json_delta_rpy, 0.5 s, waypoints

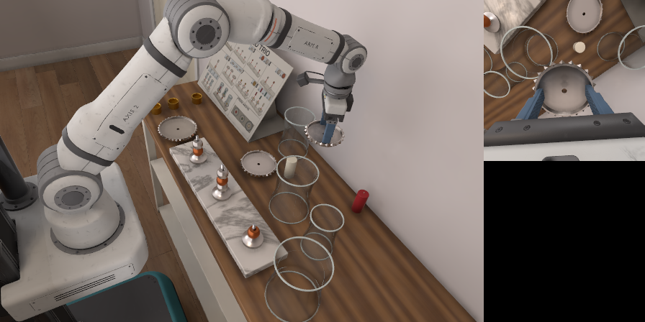R 692 -35 249, 1 0 -100, 54 84 0, 71. Base. Camera 117 -595 865, 36 62 -70, 89 -45 6

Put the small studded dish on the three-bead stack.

{"arm": {"position": {"x": -121.6, "y": 35.5, "z": -6.3}, "rotation": {"roll": 0.0, "pitch": 0.2, "yaw": 0.0}, "grip": 0.67}}
